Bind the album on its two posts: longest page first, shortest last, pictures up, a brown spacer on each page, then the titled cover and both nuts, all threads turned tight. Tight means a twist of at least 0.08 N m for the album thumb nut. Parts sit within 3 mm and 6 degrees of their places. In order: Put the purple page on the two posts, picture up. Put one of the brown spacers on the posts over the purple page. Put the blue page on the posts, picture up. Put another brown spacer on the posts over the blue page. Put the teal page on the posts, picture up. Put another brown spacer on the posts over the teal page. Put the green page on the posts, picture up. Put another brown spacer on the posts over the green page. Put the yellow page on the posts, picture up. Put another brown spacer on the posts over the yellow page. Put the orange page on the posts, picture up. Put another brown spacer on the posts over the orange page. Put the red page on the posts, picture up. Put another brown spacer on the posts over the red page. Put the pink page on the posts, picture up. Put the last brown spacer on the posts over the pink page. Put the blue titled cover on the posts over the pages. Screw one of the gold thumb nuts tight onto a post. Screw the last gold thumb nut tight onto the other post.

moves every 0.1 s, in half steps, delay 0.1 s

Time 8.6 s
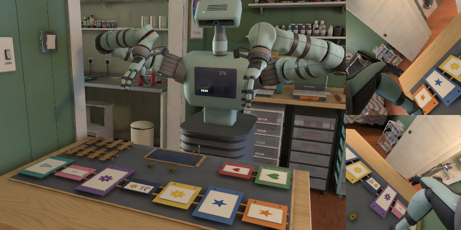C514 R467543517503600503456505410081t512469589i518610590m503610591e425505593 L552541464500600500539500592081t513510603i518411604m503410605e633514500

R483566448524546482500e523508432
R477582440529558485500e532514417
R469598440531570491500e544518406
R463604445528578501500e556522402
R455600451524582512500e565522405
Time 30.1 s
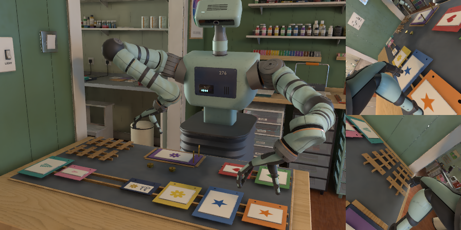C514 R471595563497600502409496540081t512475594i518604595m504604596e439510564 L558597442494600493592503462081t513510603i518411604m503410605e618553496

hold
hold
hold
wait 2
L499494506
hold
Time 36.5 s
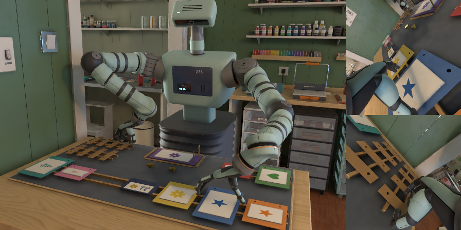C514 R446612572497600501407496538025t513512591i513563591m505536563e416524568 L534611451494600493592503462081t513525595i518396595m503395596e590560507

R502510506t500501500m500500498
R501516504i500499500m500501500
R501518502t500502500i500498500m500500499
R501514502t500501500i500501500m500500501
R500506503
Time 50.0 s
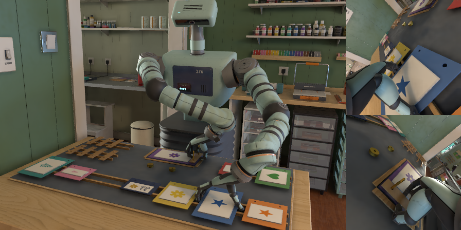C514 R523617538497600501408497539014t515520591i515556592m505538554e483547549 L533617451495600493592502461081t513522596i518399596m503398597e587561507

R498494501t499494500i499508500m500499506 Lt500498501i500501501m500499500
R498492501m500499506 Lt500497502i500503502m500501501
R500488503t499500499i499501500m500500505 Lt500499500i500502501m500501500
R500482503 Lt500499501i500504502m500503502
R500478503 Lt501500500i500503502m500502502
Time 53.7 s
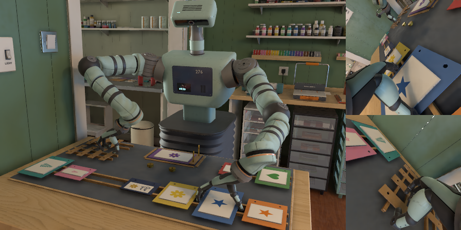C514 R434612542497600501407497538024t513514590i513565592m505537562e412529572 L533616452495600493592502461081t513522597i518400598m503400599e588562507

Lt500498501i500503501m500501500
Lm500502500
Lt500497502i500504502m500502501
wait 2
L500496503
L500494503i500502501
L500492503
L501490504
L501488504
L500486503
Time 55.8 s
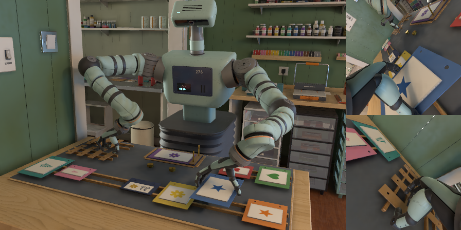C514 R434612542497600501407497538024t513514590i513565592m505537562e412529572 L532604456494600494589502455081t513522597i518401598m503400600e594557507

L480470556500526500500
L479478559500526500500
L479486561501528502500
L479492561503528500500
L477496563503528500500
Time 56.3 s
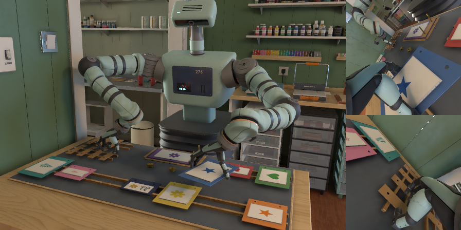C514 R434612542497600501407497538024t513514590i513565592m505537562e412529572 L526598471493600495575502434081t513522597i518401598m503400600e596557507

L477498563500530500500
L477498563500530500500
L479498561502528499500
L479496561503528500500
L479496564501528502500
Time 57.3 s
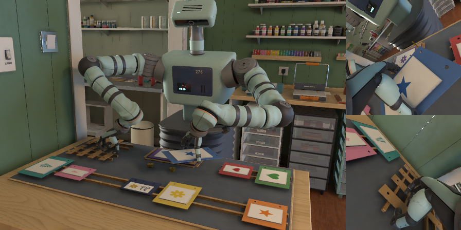C514 R434612542497600501407497538024t513514590i513565592m505537562e412529572 L515598503491600499533502406081t513522597i518401598m503400600e590560507

L479496561501528502500
L479496561500528500500
L477496563500528500500
L477498563500530500500
L479498561502530499500
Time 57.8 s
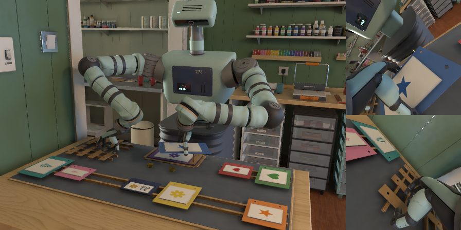C514 R434612542497600501407497538024t513514590i513565592m505537562e412529572 L508598522492600502503502400081t514521597i518400598m503401599e579562507

L479498561503528500500
L479500561501528502500
L481502560500528500500
L481506557500526500500
L483508553500524500500
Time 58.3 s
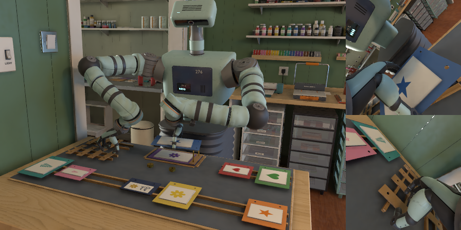C514 R434612542497600501407497538024t513514590i513565592m505537562e412529572 L502599538493600505476503403081t514521597i518400598m503401599e566563508

L487510545500520500500
L488510534501514502500
L493506523501510502500
L499504511
L501502504
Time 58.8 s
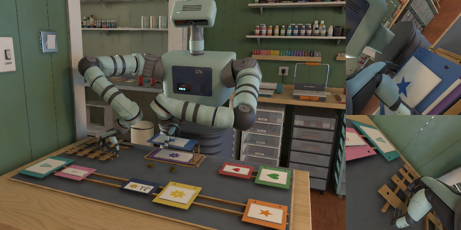C514 R434612542497600501407497538024t513514590i513565592m505537562e412529572 L498602548494600506462503408081t514521597i518400598m503401599e559565511

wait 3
L501498502
hold
L503500500
hold
hold
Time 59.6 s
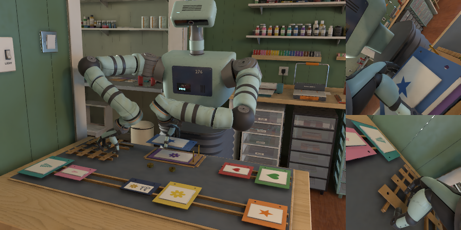C514 R434612542497600501407497538024t513514590i513565592m505537562e412529572 L498603548494600506462503408081t514521597i518400598m503401599e559566511

L503496500
L507496500499502498500
L513498497
L520498493498500497500
L526496491496500495500
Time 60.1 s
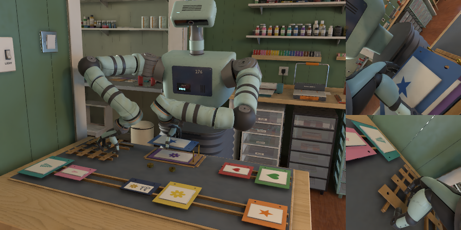C514 R434612542497600501407497538024t513514590i513565592m505537562e412529572 L500603547495600506461503408081t514521597i518400598m503401599e560565510

L522496493496502495500
L515498496
L508502497499500498500
L503506500
L501506502
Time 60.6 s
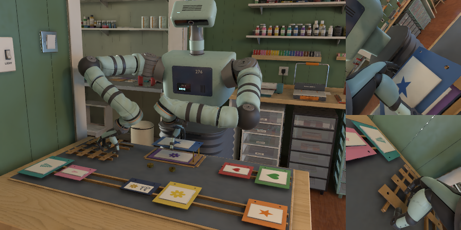C514 R434612542497600501407497538024t513514590i513565592m505537562e412529572 L504604545498600503461502408081t514521597i518400598m503401599e563564509

L501508502
L501510502
L501508502
L501506502
L501502502498500501500
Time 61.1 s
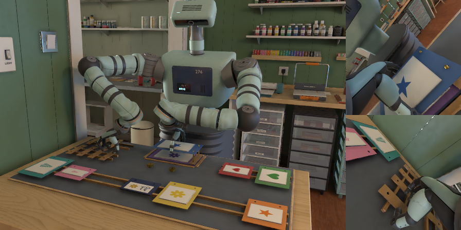C514 R434612542497600501407497538024t513514590i513565592m505537562e412529572 L504607545498600503461502408081t514521597i518400598m503401599e563566510

L501500502
L503498500
L504498502
hold
L501498502
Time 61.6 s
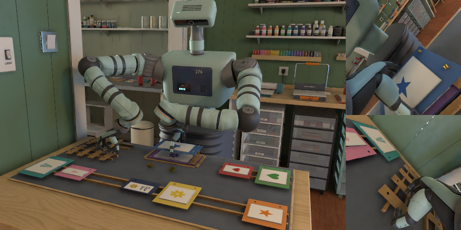C514 R434612542497600501407497538024t513514590i513565592m505537562e412529572 L504607545497600503461502408081t513521597i518401598m503401599e564566510

L501500502
L501502502
L501502502
hold
hold
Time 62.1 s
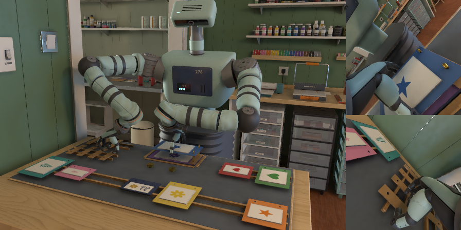C514 R434612542497600501407497538024t513514590i513565592m505537562e412529572 L504608545497600503461502408081t513521597i518400598m503401599e564567510

L501498502
hold
R501498502t500502500i500498500
R502500503t500501500i500498499 L501504502
R504506505i500498500 L503512500
R504514505t500501500i500498500 L503520500
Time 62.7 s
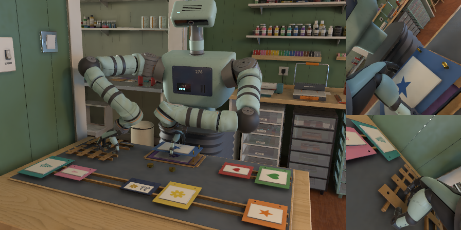C514 R434613542497600501407497538023t513515590i513563591m505537562e412530572 L504610545497600503461502408081t513521597i518400598m503401599e564568511

R504518505t500503499i500496499m500500498 L501526502
R501516504501502502500t500500501i500499500m499500500 L501522502499500498500
R500510503i500501500m500500501 L502514503e499516511
R501504502t500499501m500500501 L501506502e502512509
hold
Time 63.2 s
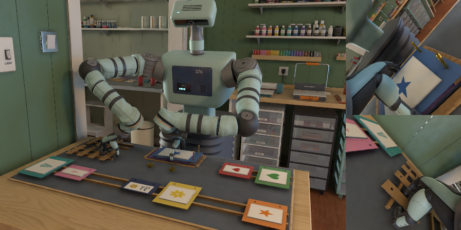C514 R434618543496600502408496538021t513516591i514562591m505537562e413533571 L504615545498600503461502408081t513521597i518400598m503401599e564572513

hold
hold
hold
hold
R503496500
hold
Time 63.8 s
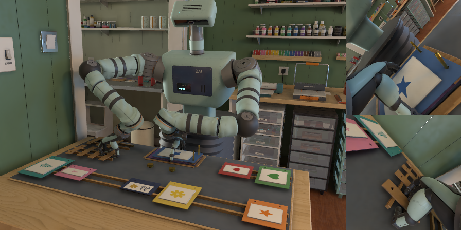C514 R434618543496600502408496538021t513516591i514563591m505537562e413533571 L504615545498600503461502408081t513521597i518400598m503401599e564572513

hold
R501496502
hold
Rt501505499i501495500 Lt499500500i500502501m500501500
Lt500499500i500500501m500500501
Rt501505500 Lt499501499i500499499m500499499
Ri500495500 Lt499502499i500499499m500498499
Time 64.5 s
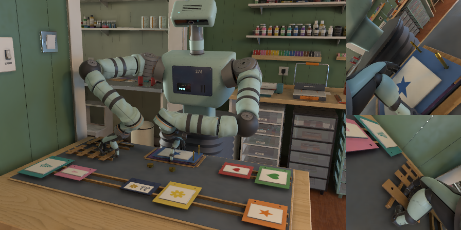C514 R434617543496600502408496538016t514519590i514558591m505537562e413533571 L504615545498600503461502408081t513520597i518399598m503399599e564572513

Lt500503498i500498498m500498498
Rt500502500i500496501 Lt501503498i500498498m500498498
Rt500499500i500499500 Lm500498498
Rt500501499i501498499m500500498 Lt500504498i500499499
Rt500502499i501497498m500500497 Lt501502499m500498499
Rt500505498i500496498 Li500499500
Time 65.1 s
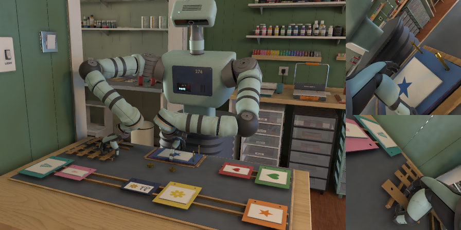C514 R434617543496600502408496538013t514520591i515555592m505537562e413533571 L504615545498600502461502408081t513525595i518397595m503397596e564572513

Ri500496499m500500497
hold
Rm500500497 L501492502
Ri501495498 L501484502
Rm500500497 L503470500
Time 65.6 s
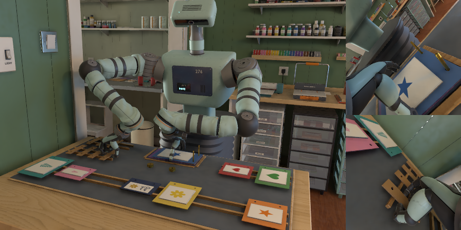C514 R434617543496600502408496538010t514523590i514555592m505537557e413533571 L504615545498600503461502408081t513525594i518396595m503395596e564571513

L506454498500498500500
R501492502 L514444495500492500500
R501482502 L526440488500486500500
R508468501 L543448480501478502500
R521454501 L558460471501470502500
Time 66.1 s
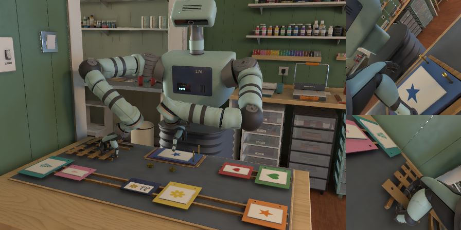C514 R434615543497600502408496538010t514523590i515555592m505537555e413530571 L508602543497600502468501405081t513525594i518396595m503395596e572562507

R539446498e510478490 L567474466501466502500
R559446498500500500500e521480479 L570486464500464500500
R576454497 L569494462502464499500
R586468497 L569498462503464500500e600498522
R593482497 L569498462501464502500e597494529
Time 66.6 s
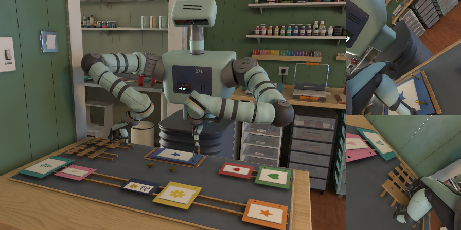C514 R449603542496600501408496538010t514523590i515555592m505537555e420525564 L526597533495600502501502400081t513525594i518396595m503395596e600560509

R598492496 L569498465500464500500e594486534
R600496496t501502499m500501499 L569496465500464500500e588480539
R600498499 L569498465500464500500
R599500497 L568498463500464500500
R597500499 L566498465498464501500
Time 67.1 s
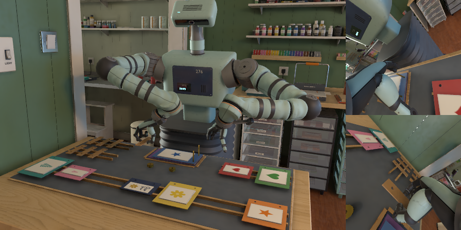C514 R474601541496600502408496538011t515523590i515555591m505537554e436529554 L543597523494600501532503405081t513525594i518396595m503395596e620555518

R598498496 L566498465497464500500
R598496496e585520480 L566498465499464498500
R597498499 L566496465500464500500
R596498500 L567496466498464501500
R587500499 L567500466498464501500
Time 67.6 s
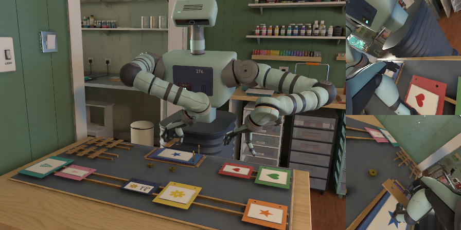C514 R504602539496600502408495538011t515523590i515555591m505538554e466534546 L564597512493600498566503425081t513525594i518396595m503395596e640541534

R574504498t499502499 L566508465498462501500
R554506499 L564518466500462500500
R530506500 L564532466499464498500
R511504501 L558542471497468500500
R501500502 L547546476497474500500
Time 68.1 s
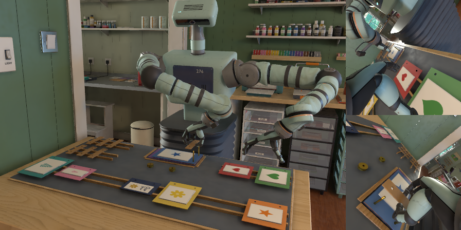C514 R520604539496600502408496538011t515523590i515555591m505538554e479536547 L582603501494600495587503452081t513525594i518396595m503395596e647535544

L532540486499482498500
L515526493500492500500
L504512499
L501502502499498498500
hold
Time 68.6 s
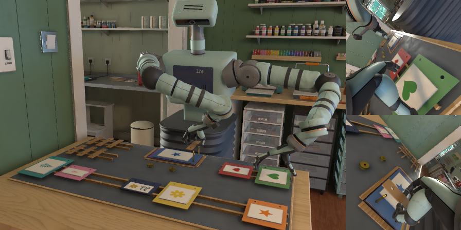C514 R520604539496600502408496538011t515523590i515555591m505538554e478536547 L588612498494600494592503462081t513525594i518396595m503395596e647539545

L498496504
hold
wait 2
R497498502 L497494502
hold
hold
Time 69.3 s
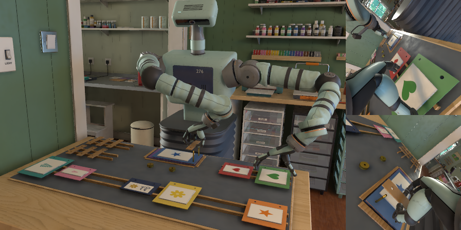C514 R519604539496600502408496538011t515523590i515555591m505538554e478536547 L588611498494600493593503462081t513525594i518396595m503395596e647539545

hold
Re498510501
Re496518501
Re496520501
R508500501
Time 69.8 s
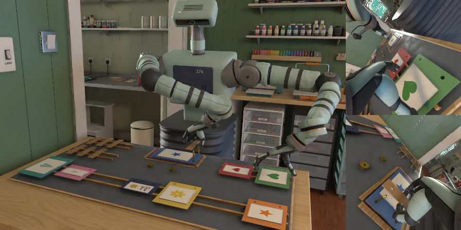C514 R519604539497600502408496538011t515523590i515555591m505538554e477539547 L588611498495600493593503462081t513525594i518396595m503395596e647539545

R520502497503500500500
R518502497e531492504
R507502500
R501502502
R497504502
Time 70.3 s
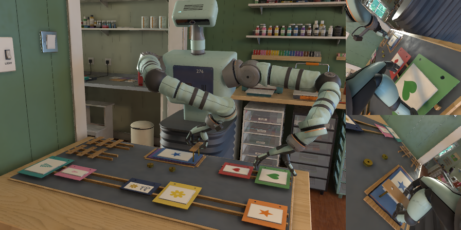C514 R523605538496600503408495538011t515523590i515555591m505538554e482539548 L588611498494600493593503462081t513525594i518396595m503395596e647539545

R497502502
R500502503
R500502503
hold
hold
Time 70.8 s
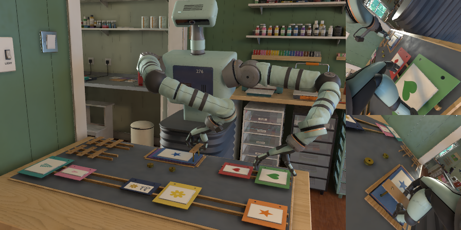C514 R523606538496600503408495538011t515523590i515555591m505538554e482540548 L588611498494600493593503462081t513525594i518396595m503395596e647539545

R498498501
hold
R501498504
R501502504
R498506504
R497506502
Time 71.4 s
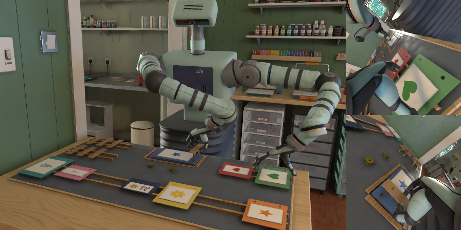C514 R523607538496600503408495538011t515523590i515555591m505538554e482540548 L588611498494600493593503462081t513525594i518396595m503395596e647539545

R498504501
hold
hold
R500498503e501508502
hold
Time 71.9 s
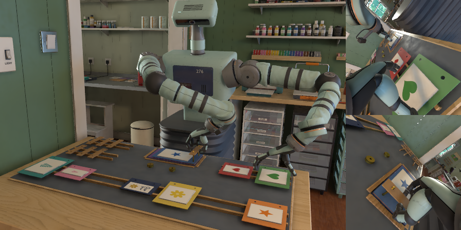C514 R523609538496600503408495538011t515523590i515555591m505538554e482541548 L588611498494600493593503462081t513525594i518396595m503395596e647539545

R498500504
hold
hold
R498498501
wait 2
R500504503
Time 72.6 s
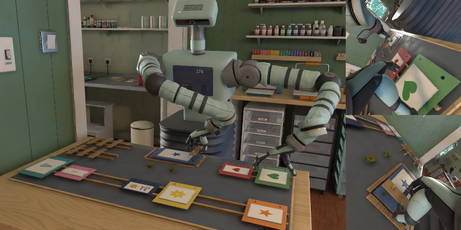C514 R523609538496600503408495538011t515523590i515555591m505538554e482542548 L588611498494600493593503462081t513525594i518396595m503395596e647539545

R500512503
R500518503
R500520503
R497518502
R497514502
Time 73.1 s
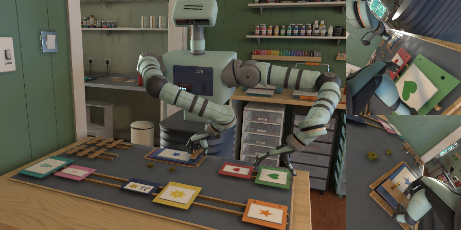C514 R523613538496600503408495538011t515523590i515555591m505538554e483545549 L588611498495600493593503462081t513525594i518396595m503395596e647539545

hold
hold
hold
Rt500501500i501497499
Rt500500499i500499500
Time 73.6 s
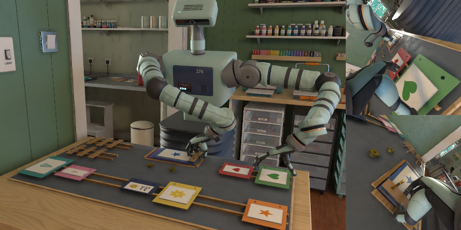C514 R522615538496600503408495538011t515523590i515555591m505538554e483546549 L588611498495600493593503462081t513525594i518396595m503395596e647539545

Rt500499500i500501500
Rt500498500i500502500
Rt500497500i500502500
Rt499497501i499503500
Rt499493500i499509500m500499503
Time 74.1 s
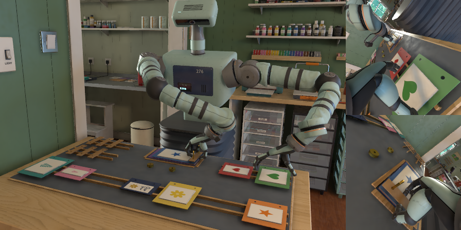C514 R522615538496600503408495538014t515520591i515557592m505538554e483546549 L588611498494600493593503462081t513525594i518396595m503395596e647539545

Ri499509499m500499506
Ri498508499m500499506
Ri499505500m500500505
Ri500500501m500500503
hold
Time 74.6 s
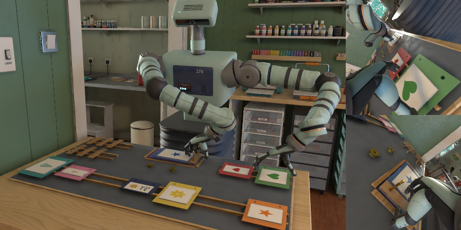C514 R522615538496600503408495538025t514514591i513567591m505536560e483546549 L588611498495600493593503462081t513525594i518396595m503395596e647539545

Ri500498500m500500501
Ri500498500
R500496503i500498500
R500494503
R498492501
R498488501
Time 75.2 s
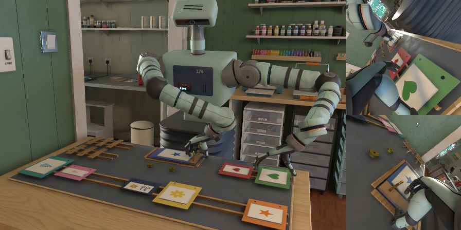C514 R523615538496600503408495538024t514513591i513564591m505536562e483546549 L588611498494600493593503462081t513525594i518396595m503395596e647539545

R500482503i500501500
R500476503
R496464501
R491448502
R476440498
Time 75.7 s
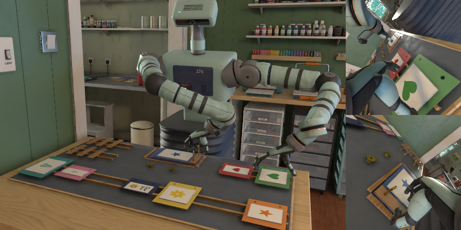C514 R522608538496600503408496538025t514513591i513565591m505536562e482542548 L588611498494600493593503462081t513525594i518396595m503395596e647539545

R452444494e461444489
R429458489
R409474486503500500500
R399486484
R397492483502500499500
